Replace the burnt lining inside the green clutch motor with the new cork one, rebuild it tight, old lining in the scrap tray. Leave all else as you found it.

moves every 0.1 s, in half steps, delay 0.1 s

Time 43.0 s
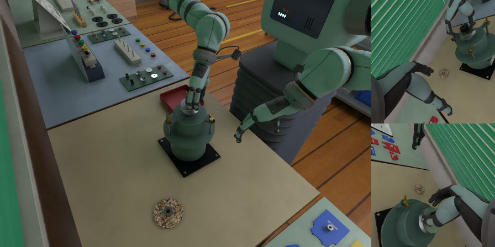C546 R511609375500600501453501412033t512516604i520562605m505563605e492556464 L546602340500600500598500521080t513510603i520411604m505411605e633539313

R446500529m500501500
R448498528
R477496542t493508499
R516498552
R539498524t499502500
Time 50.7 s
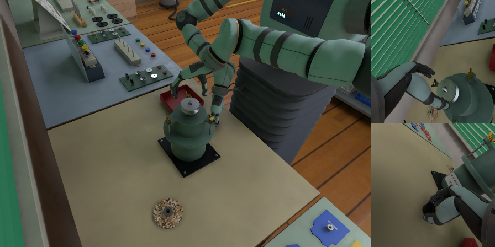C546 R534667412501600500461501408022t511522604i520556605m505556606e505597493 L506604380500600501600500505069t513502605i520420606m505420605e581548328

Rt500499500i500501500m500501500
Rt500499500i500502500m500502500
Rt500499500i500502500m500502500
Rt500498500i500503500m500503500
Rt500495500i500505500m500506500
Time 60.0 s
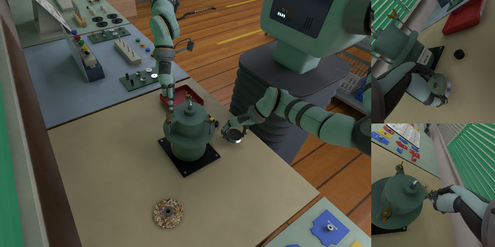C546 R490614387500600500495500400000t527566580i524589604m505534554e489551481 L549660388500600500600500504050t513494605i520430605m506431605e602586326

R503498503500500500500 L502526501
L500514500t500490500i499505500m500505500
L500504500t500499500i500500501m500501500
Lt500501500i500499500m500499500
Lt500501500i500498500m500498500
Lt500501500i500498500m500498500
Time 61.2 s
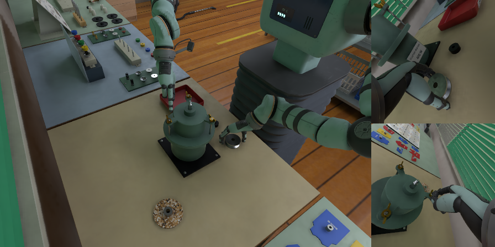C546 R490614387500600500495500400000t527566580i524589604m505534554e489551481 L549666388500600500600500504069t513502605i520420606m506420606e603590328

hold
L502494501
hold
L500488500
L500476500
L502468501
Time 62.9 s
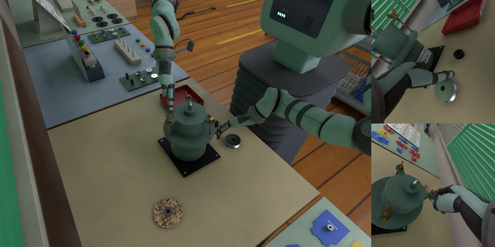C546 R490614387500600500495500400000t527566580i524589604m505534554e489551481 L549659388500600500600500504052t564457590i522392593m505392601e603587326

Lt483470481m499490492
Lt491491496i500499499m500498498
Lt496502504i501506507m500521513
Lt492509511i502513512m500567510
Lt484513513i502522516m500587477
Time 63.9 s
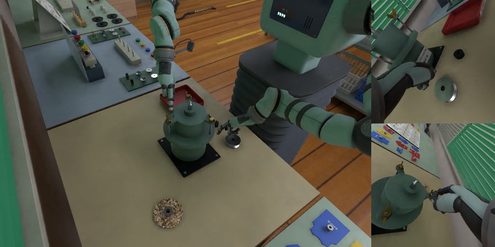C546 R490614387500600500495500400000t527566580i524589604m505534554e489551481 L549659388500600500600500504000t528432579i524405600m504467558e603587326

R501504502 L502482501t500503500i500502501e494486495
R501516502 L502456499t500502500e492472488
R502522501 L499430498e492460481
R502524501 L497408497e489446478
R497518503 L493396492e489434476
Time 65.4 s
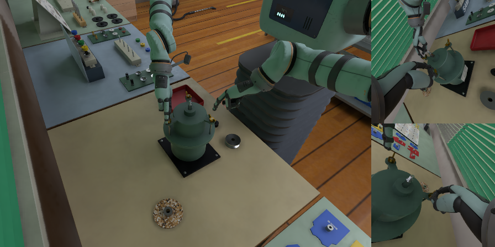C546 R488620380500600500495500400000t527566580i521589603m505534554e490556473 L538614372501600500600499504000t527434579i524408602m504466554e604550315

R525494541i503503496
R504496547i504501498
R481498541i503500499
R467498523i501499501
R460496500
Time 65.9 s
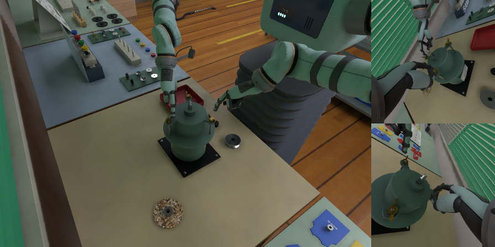C546 R490620388500600500495500400000t527566580i528597597m505534554e489555481 L538614372500600500600500504000t527434579i524408602m504466554e605550315

R468496476i499498502
R483498457i497499502 L499498498
R503500453i496500502
R524502463i496501501
R536506481i496505500
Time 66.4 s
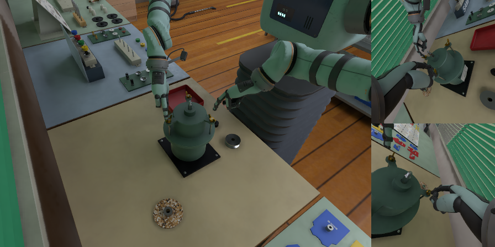C546 R485619381500600499496499400000t527566580i527584603m505534554e490556475 L538614373500600499600500504000t527434579i524408602m504466554e604550315

R542508502i498509499
R537508520i501511498e497490518
R526508536i503510498e495490526
R507504538i507507498
R483500532i504503499
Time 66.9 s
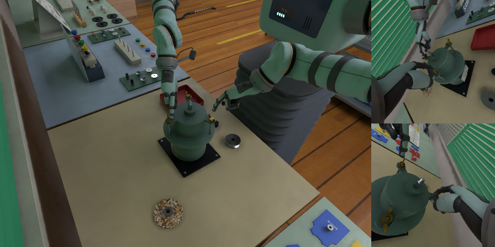C546 R491620386500600499495499400000t527566580i521596601m505534554e489554479 L538614372500600500600500504000t527434579i524408602m504466554e605550315

R467498514i503500500
R464498490i503499501
R472498471
R489500457i498500500
R512498457i498501499
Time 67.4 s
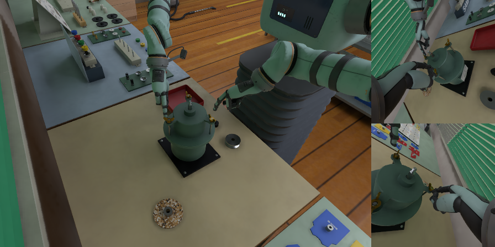C546 R484620385500600500496500400000t527566580i527592603m505534554e489555479 L538614372500600499600500504000t527434579i524408602m504466554e605550315

R532496467i498503498
R543494489i499503498
R544494516i500504498
R532496536i502503498
R510496547
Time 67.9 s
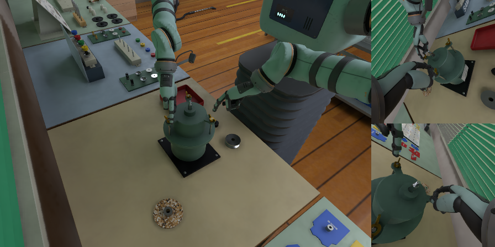C546 R492620381500600500495500400000t527566580i522595601m505534554e490555474 L538614372500600500600500504000t527434579i524408602m504466554e605550315

R488496543i502500500
R469498528i501498501
R460498506
R463498482i499497502
R477498472i498498501e504502465
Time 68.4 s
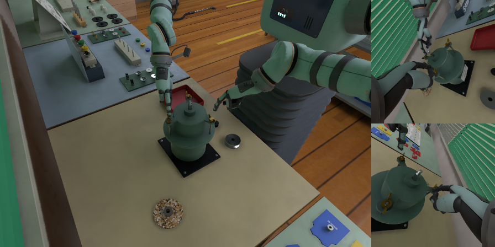C546 R486619388500600500496500400000t527566580i529595600m505534554e489554481 L538614372500600499600500504000t527434579i524408602m504466554e605550315

R494498473i496498501
R504498480i497499501
Ri497500501
Ri497502500
Ri498503499
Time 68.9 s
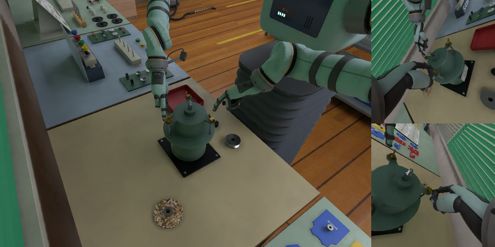C546 R484620383500600500495500400000t527566580i524588604m505534554e489554476 L538614372500600500600500504000t527434579i524408602m504466554e605550315

hold
R514496492
R533496477i500505499
R543496485i501506498
R543496512i504505498
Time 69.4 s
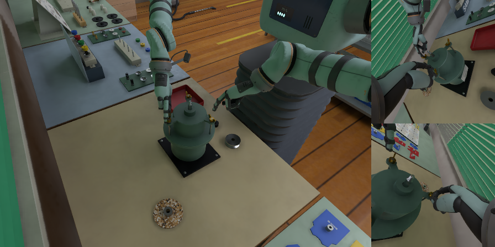C546 R488620380500600500495500400000t527566580i519590603m505534554e490554474 L538614372500600499600500504000t527434579i524408602m504466554e605550315

R528496536i505504498
R506496548i506502499
R486496542i503499500
R466498525i502497501
R460500500
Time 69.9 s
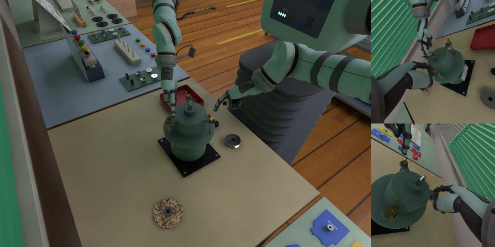C546 R490619388500600500495500400000t527566580i526598599m505534554e489553481 L538614372500600500600500504000t527434579i524408602m504466554e605550315

R467498474i499497501
R481498460i498497501
R503498453i497498501
R524498461i498501500
R540498481i498505499e502490480
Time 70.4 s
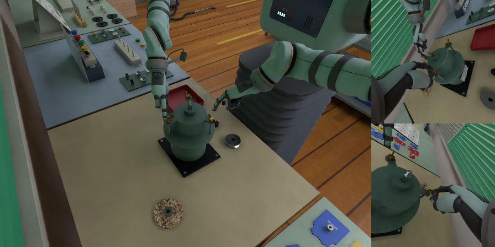C546 R485619381501600500495500400000t527566580i525587603m505534554e490555475 L538614372500600499600500504000t527434579i524408602m504466554e604550315

R544496508i499505499
R537494531
R517494543i501501500
R493498546
R472498532
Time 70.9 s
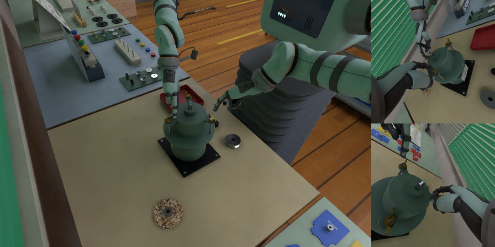C546 R492619386500600500495500400000t527566580i524593602m505534554e489552478 L538614372500600500600500504000t527434579i524408602m504466554e605550315

R461498510
R467498487
R477498467
R496496459
R517496459
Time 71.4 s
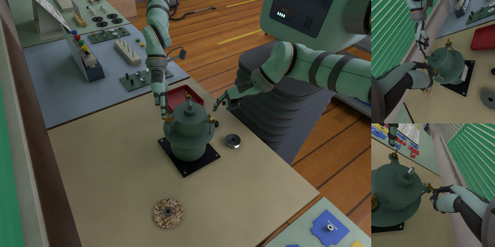C546 R484619384501600500495500400000t527566580i524593602m505534554e489553478 L538614372500600500600500504000t527434579i524408602m504466554e605550315

R532496474
R539496497
R537496518
R526496536e495486525
R512498538
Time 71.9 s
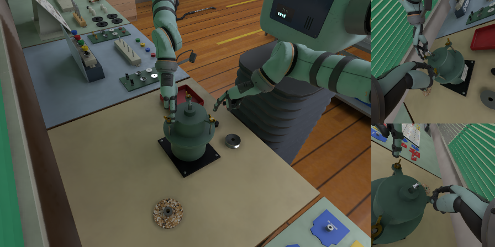C546 R492619381500600500495500400000t527566580i524593602m505534554e490553474 L538614372500600500600500504000t527434579i524408602m504466554e605550315

R496498528
R490498516
R495498504
R499498498
hold
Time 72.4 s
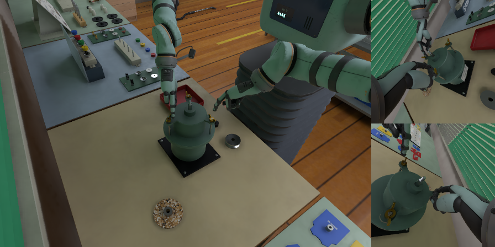C546 R491619386500600500495500400000t527566580i524593602m505534554e489551479 L538614372500600500600500504000t527434579i524408602m504466554e605550315

hold
hold
hold
R501476502500502500500
R504458507500504500500
R519460528500512500500
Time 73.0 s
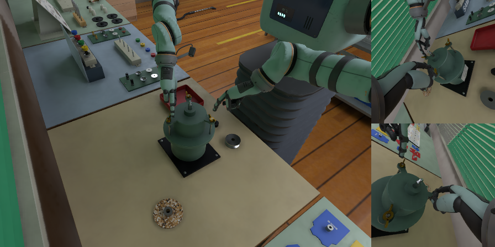C546 R491616386500600500494500400000t527566580i524593602m505534554e489550479 L538614372500600500600500504000t527434579i524408602m504466554e605550315

R536470550500522500500
R549484573500530500500
R558496587500534500500
R560504588500534500500
R556508581500532500500
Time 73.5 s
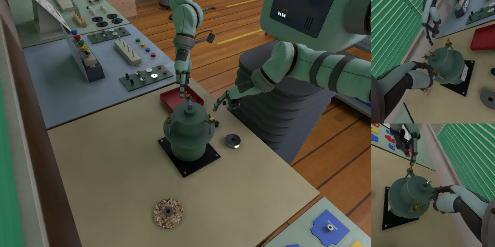C546 R502612403500600500470499405000t527566580i524593602m505534554e489545492 L538614372500600500600500504000t527434579i524408602m504466554e605550315

R544508562502526499500
R529506541502518499500
R517502520
R506500506502502499500
hold
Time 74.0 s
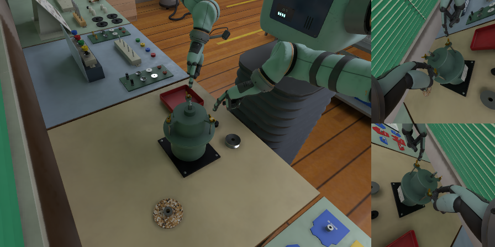C546 R511614415500600499454499411000t527566580i524593602m505534554e490548500 L538614372500600500600500504000t527434579i524408602m504466554e605550315

hold
R503510503 L503510503
R503522503 L503522503
R503526503 L501524504
R501524502 L499524502
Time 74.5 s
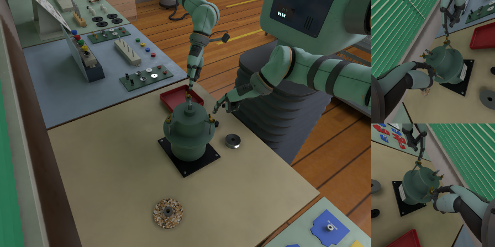C546 R511617416500600500454500411000t527566580i524593602m505534554e490550500 L538617372500600499600500504000t527434579i524408602m504466554e604552315

R490514501 L488514502
R479504500 L479502500
R478498496 L480496498
R482496489 L482496489
R487498479 L488498481i500495498
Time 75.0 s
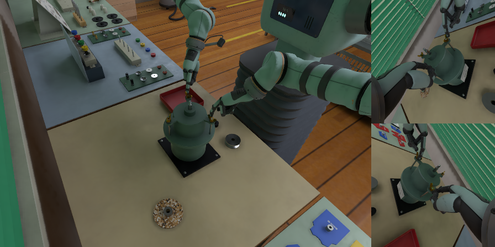C546 R507620415500600500454500411000t527566580i526590603m505534554e490552501 L534620372500600500600500504000t527434579i525412603m504466554e602555316

R494498473i498502499 L494498473i499495498
R507498469500502500500i499505498 L509498468i498494498
R521498466i500507497e495504462 L524498468
R538496482i502508497e497502470 L537498485i497497499
R545494505i502506497 L547496503i496500500
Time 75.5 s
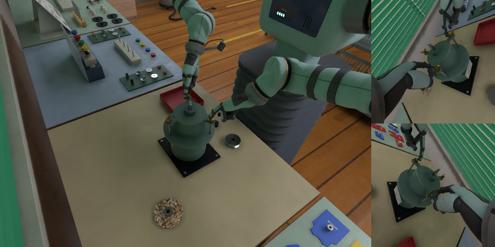C546 R508620409500600500453500412000t527566580i521591603m505534554e489553494 L535620366500600499600500503000t527434579i527403600m504466554e607554315

R538494530 L537496524i496501501
R522496546i502500500 L519496542
R497498545i503499500 L494496544i499505502
R473498535i503497502 L470498532i502507503e454504514
R462498512i501495502 L458498513i505506503
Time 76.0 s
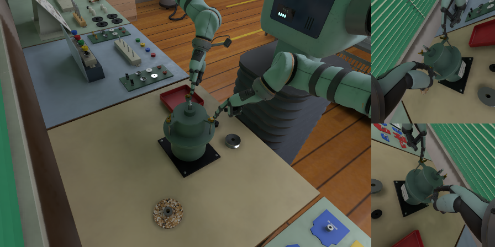C546 R512620416500600500454500411000t527566580i526600598m505534554e489553499 L539620372500600500600500505000t527434579i517403600m504466554e606556315

R457498488i498495503 L455500495i507505502
R467500468i495496502 L468502476i508501501
R483504457i494498501 L487504464i508500500
R505506463i494501500 L512500465i505500500
R525508473i495507499 L534500473i501498499
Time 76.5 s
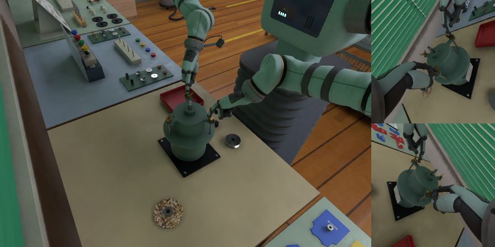C546 R506618410500600498454498411000t527566580i527582604m505534554e489551497 L533620368500600499600500504000t527434579i525411603m504466554e603554316

R538510493i497509499 L544500493
R541510513i501510499 L541498513i499500500
R532508530i503509498 L528496529i499503501
R519504540i507506498e503490530 L510496541i501504502
R495500537i507503499 L486496538i501505502
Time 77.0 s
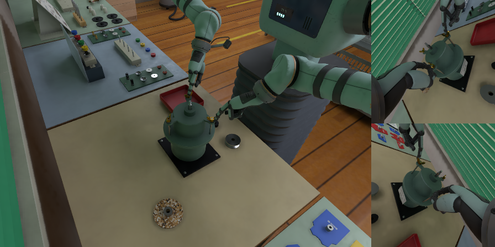C546 R512620413499600499452498412000t527566580i517596601m505534554e489554496 L540620369500600499600500505000t527434579i522405601m504466554e609555314

R477498526i507499500 L467496529
R466498504i504498501 L459496508i503501500
R463498480i503496501 L460496485i503500499
R480500462i501496501 L475496466i503495498e507484496
R501498454i500497501 L497498457i502493497
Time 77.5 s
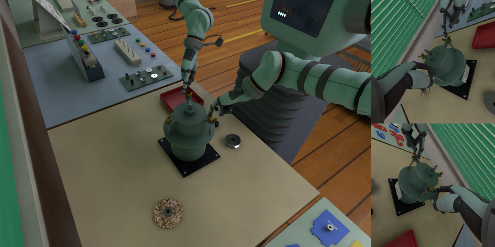C546 R505620414500600500453500412000t527566580i524594601m505534554e490551500 L532620371501600499600499504000t527434579i525415604m504466554e602556317

R523496466 L524498463
R541496483 L544496478i498495499
R546496507 L549496502i497497500
R542494529i502499500 L543496525i498499500
R524496545 L522496539i497504502
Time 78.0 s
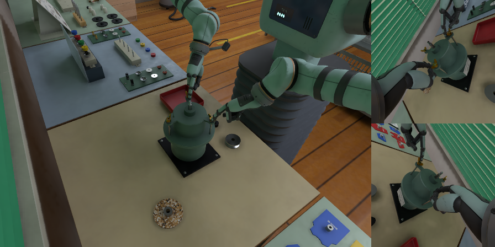C546 R512620409500600500453500412000t527566580i523595601m505534554e489553493 L539620366500600500600500504000t527434579i526400598m504466554e610553314

R502496548i502496502e505488543 L501496544i499506502
R478498536i501497502e505482538 L476496537i501506503
R462498518i499496502 L459498523i503507503
R458500494 L456500501i505505502
R463500474i498498501 L463502482i506503501
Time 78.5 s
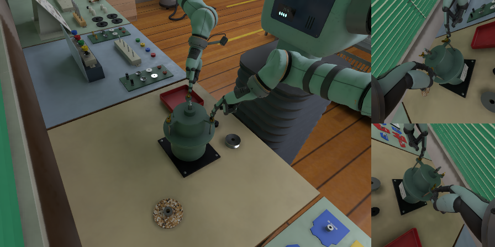C546 R509619416500600500454500411000t527566580i528592602m505534554e490550501 L536619372499600499600501505000t527434579i517410602m504466554e603556316

R481500460i498499500 L482502470i507501500
R504498457i498500500 L504500465i505500500
R519496473i498502499 L522498477i502498500
R527494492i499504499 L527496492i500497499
Ri500504499 L519494501
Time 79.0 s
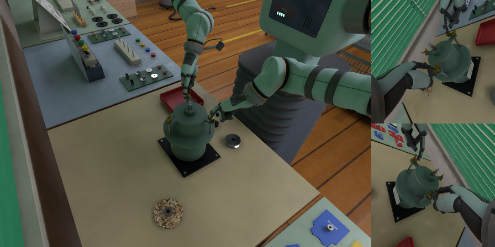C546 R506620409500600500453500412000t527566580i522586604m505534554e489551494 L534620366500600500600500504000t527434579i525409602m504466554e606554315

R513496500i502505498
Ri502505498 Li500499500
Ri503505498
R509496502i503504498 L507498502
R527496515 L527498513
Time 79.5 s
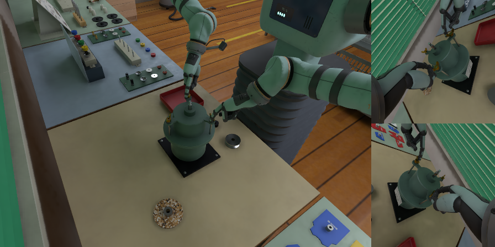C546 R508620409500600500453500412000t527566580i521593602m505534554e489552493 L535619366500600499600500504000t527434579i524407602m504466554e608554315

R542496529i504501499 L543498525e508500498
R529496539i504500500 L528496536
R503494543i504497502 L500496542i502505502
R476496532i503495503 L474496533i502505502
R460498514i500494503 L457496515i503503501
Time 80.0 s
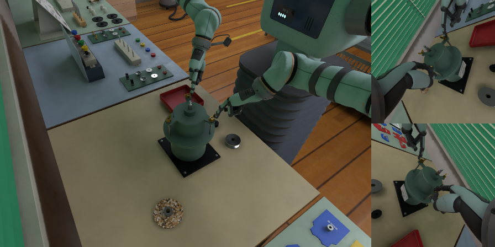C546 R512619416500600500454500411000t527566580i528601598m505534554e489552499 L539619372500600500600500505000t527434579i521408602m504466554e606555315

R460500487i498491504e498486492 L456496492i503500500
R469500466i497494503 L466498471i504499499
R487502458i495495502 L490500459
R508504458i494499501 L514500458i501496499
R528504475i494501500 L533498471i500495498
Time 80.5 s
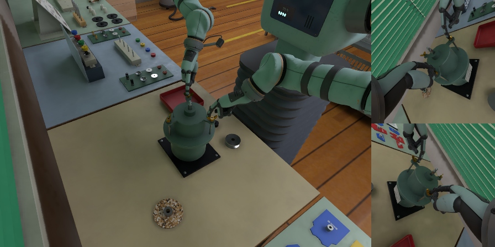C546 R506619410500600499454499411000t527566580i529589603m505534554e489550497 L533619368500600500600500503000t527434579i528411602m504466554e603554316

R541500498i494501500 L547498490i498498499
R540494523i498502499 L546498515
R529494541i500503499 L536496535i497502501
R508496546 L509496543i497503502
R483498541 L483496541i498505503
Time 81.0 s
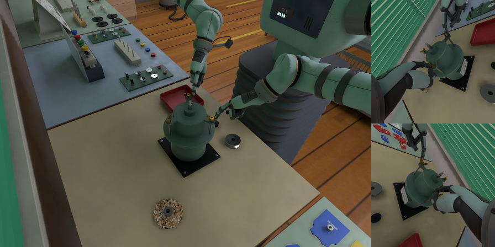C546 R514619413500600500454500411000t527566580i525594601m505534554e489552495 L541619369500600500600500505000t527434579i524400598m504466554e610555314

R465498521i499497501 L464498528i501506503
R456498501i498498501 L455500510i505506503
R462500478 L460502487i507505502e485492505
R474502462i497501500 L472504471e503488497
R496500459e493500456 L498504465i507500500e524488491
